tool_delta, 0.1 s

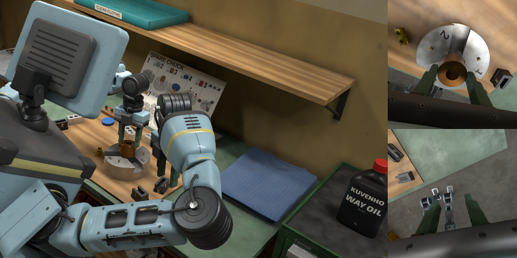R 4 662 874, 0 100 0, 63 0 -77, 45. L -139 775 1205, -6 99 -13, 92 0 -40, 52. Base. Camera 893, 6 50 86, 99 -11 0

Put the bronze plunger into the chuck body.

R500500500 L500500501500504500490
